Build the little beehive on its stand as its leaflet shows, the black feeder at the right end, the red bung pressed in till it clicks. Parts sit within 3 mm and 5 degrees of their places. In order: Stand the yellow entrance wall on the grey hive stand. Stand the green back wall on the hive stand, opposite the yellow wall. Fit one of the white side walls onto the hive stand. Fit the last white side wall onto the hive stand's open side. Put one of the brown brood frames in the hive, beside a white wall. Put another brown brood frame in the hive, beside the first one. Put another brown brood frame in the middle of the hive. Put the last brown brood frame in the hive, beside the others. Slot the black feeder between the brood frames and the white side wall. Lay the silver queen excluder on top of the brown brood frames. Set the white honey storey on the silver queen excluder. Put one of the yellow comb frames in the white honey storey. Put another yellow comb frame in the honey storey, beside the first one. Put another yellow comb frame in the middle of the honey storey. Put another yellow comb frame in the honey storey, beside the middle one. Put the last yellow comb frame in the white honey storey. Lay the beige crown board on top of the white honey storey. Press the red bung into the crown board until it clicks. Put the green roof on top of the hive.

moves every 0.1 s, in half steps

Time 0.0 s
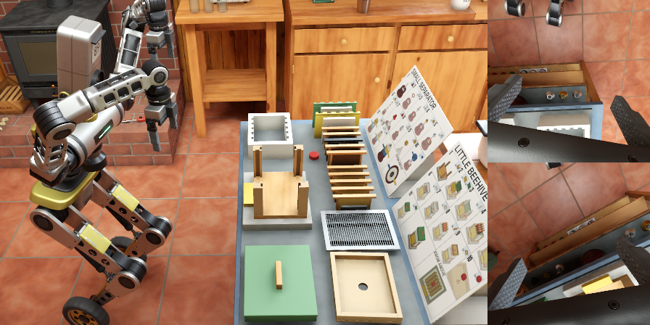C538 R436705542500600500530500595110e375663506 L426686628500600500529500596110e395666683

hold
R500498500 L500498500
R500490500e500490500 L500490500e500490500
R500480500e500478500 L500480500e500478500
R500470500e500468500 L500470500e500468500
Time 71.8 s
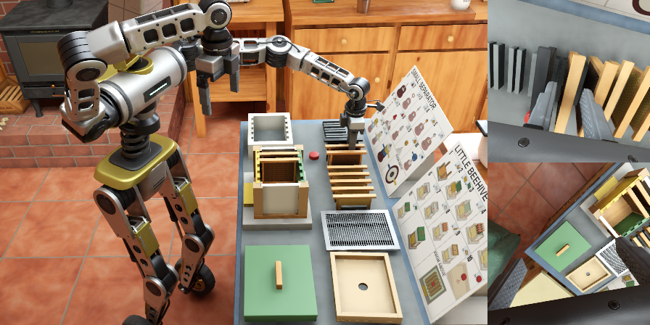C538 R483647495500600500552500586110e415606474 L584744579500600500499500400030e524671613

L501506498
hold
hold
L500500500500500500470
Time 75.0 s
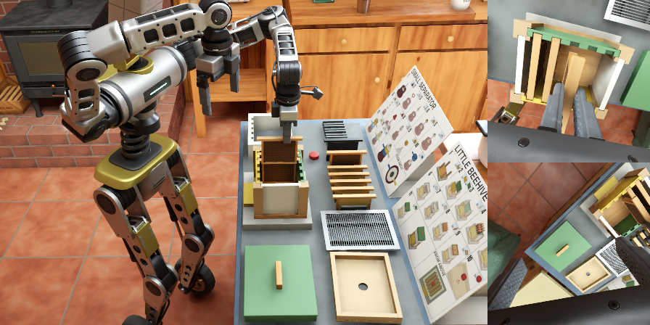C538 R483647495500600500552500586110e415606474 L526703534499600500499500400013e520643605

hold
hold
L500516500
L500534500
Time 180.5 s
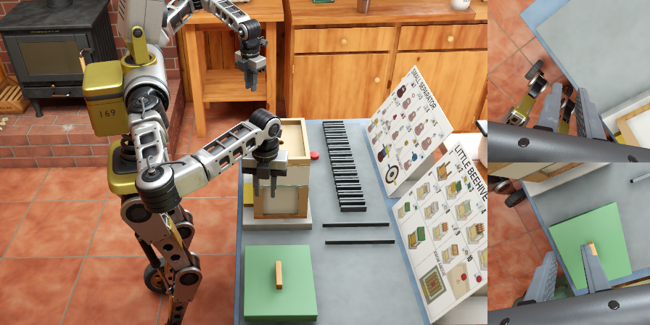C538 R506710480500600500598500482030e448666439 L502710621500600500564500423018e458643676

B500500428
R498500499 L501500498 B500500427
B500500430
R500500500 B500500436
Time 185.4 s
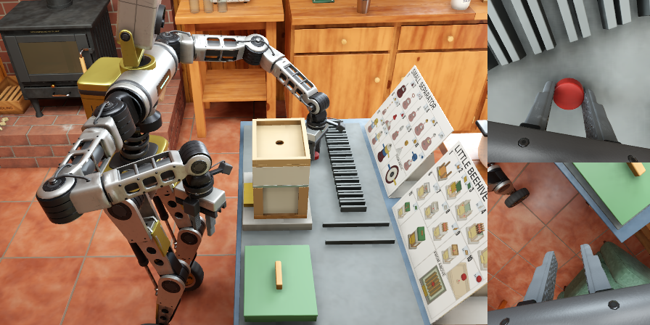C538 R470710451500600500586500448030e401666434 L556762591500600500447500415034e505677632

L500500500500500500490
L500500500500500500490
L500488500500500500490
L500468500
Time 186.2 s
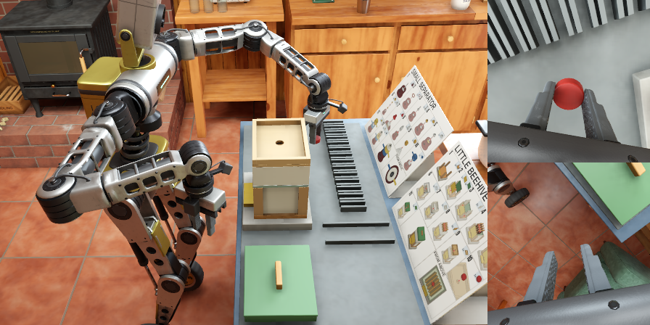C538 R470710451500600500586500448030e401666434 L556742591500600500447500415034e505666637

L499390497
L496388494
L492390488
L486392477
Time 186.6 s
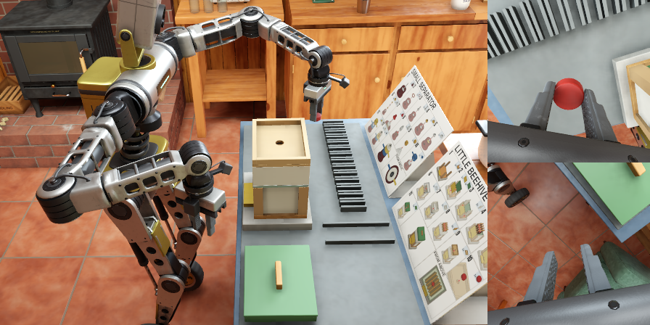C538 R470710451500600500586500448030e401666434 L555720589500600500447500415034e503655639

L478400463
L470408447
L460420434500498500500
L453434423e497458458
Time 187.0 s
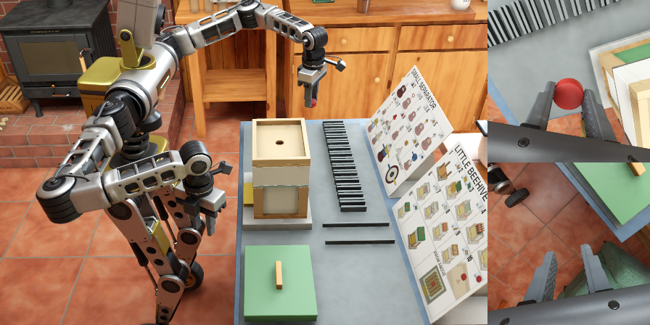C538 R470710451500600500586500448030e401666434 L547699577500600500448500415034e502645635

L450450415e499464450
L446464409e499470444
L443474406
L443478406
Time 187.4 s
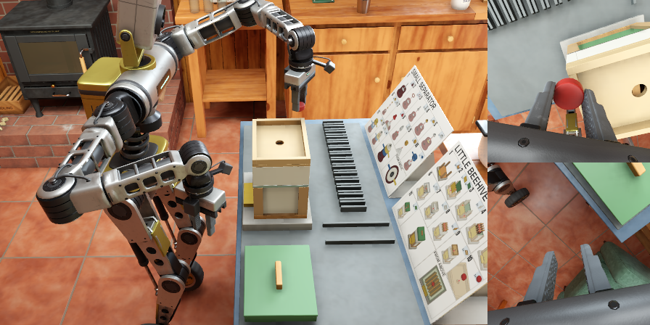C538 R470710451500600500586500448030e401666434 L535691557500600500447500415034e502638623

L443482406500498500500
L443484406
L446504414
L455536428
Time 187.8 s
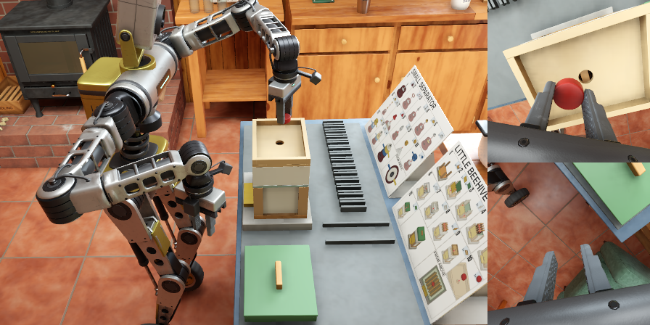C538 R470710451500600500586500448030e401666434 L523690538500600500448501414034e501636608

L472554452
L487552478499500502500
L498534495
L500516500
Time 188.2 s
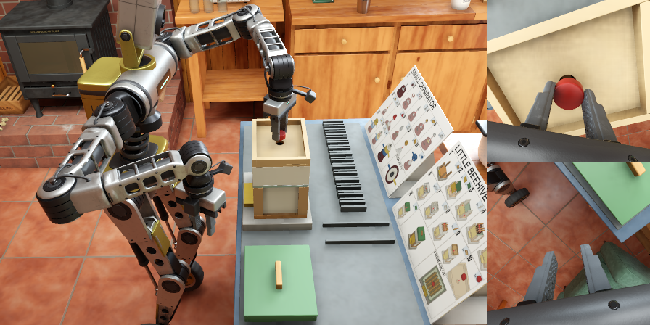C538 R470710451500600500586500448030e401666434 L521699533499600500448500414034e502641603

hold
hold
hold
L502504501
L502508501
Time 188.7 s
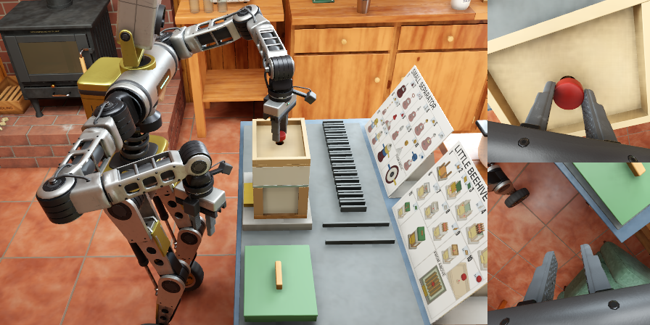C538 R470710451500600500586500448030e401666434 L521700533499600500448500414034e502641603

L500512500
L500512500
L500512500
L500512500
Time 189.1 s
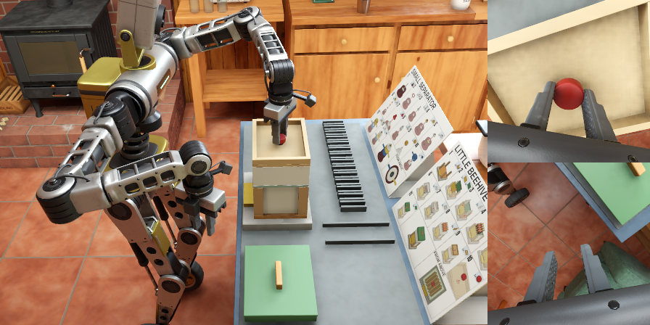C538 R470710451500600500586500448030e401666434 L521703533500600500448500414034e502642603

L499512502
L499514502
L500516500
L500520500
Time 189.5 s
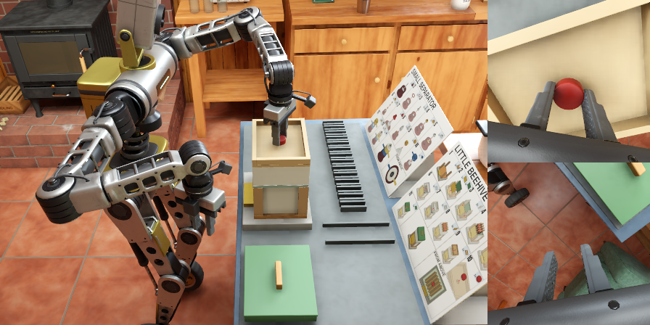C538 R470710451500600500586500448030e401666434 L521704533500600500448500414034e502643603

L500522500
L499524502
hold
hold
hold
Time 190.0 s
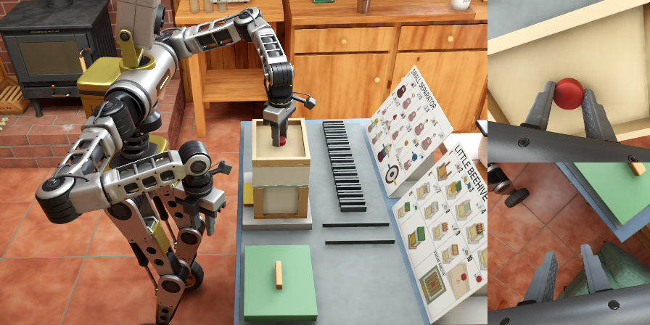C538 R470710451500600500586500448030e401666434 L521705533500600500448500414034e503643603

R515512500500496500500 L500510500
R532524502500490500500 L499502502501500503522
R549540502500484500500 L499500502
R562550501500480500503 L500496500500500500500
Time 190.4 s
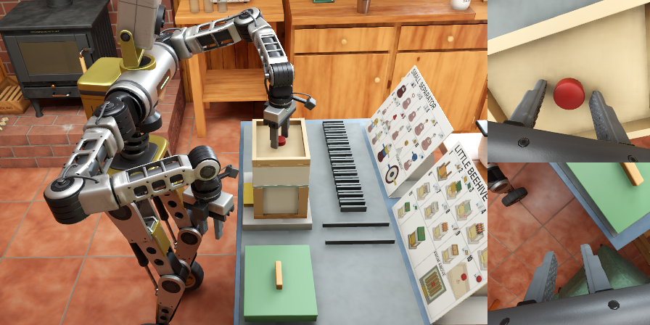C538 R476715451500600500589500454030e407666433 L521705534499600501448500414056e503643603

R571558500500476500500 L500478500
R577562503500474500500 L503462508
R577564503501474498500 L510456539
R577564503499474497500 L519460570
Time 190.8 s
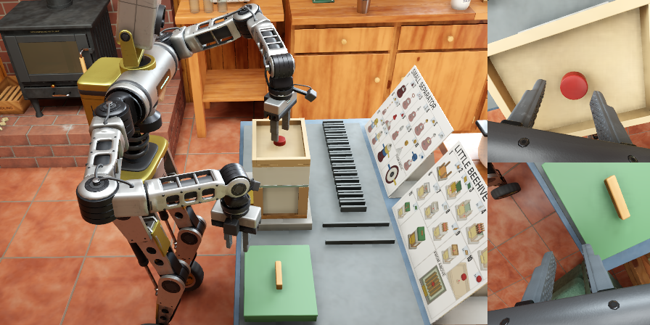C538 R490727452499600500595501469033e423667434 L521699535500600500448500414056e502640606

R578562503498474499500 L526466592
R578562503500476500503e579514523 L527472599e493484592
R572560503501476498500e572514525 L528472602500500500500e488486588
R564552502499478497500 L527472604e485492585
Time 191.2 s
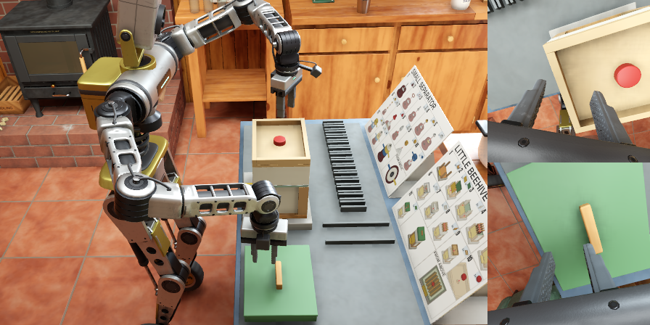C538 R506740452499600500599501487036e440670438 L527692555500600500448500414056e501637625

R549538500499484497500 L527474604e482498581
R532526500501490498500 L528474602e480500576
R515512500 L526474601e478502571
R506504500498498499500 L527472599e474502565
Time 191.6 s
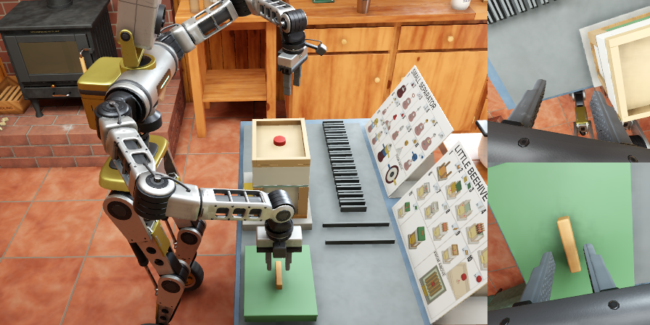C538 R516748452500600501600500498036e447673442 L533686580500600500448500414056e497637642

L526474597
L525478588
L518484568
L513488544
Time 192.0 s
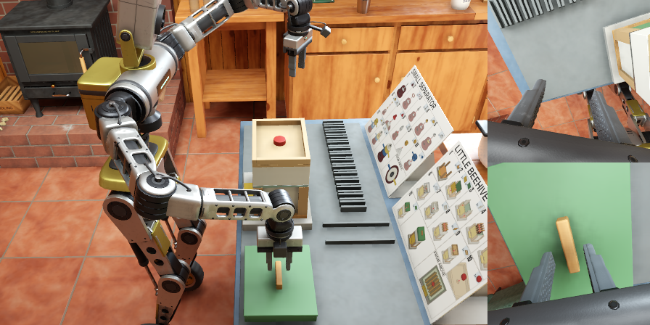C538 R516748452500600500600500498036e447673442 L538681598500600500448500414056e492638652

L506494522
hold
L500500500
hold
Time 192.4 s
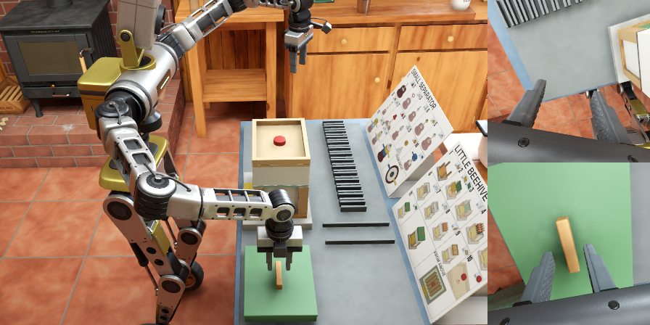C538 R516748452500600500600500498036e447673442 L539680601500600500448500414056e491638653

R500502500
R500512500
R501526498
R499534497
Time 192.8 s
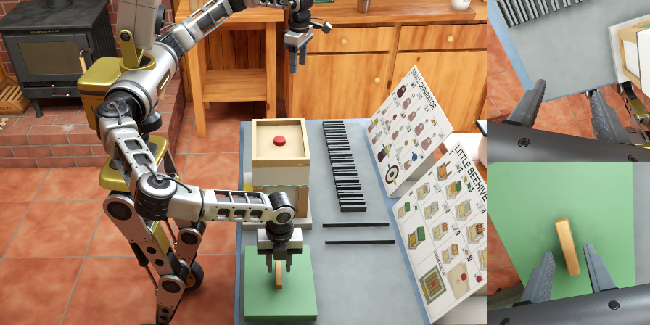C538 R516751452500600500600500498036e448674443 L539680601500600500448500414056e491638653

R500532500
R500526500
R500518500
R500510500
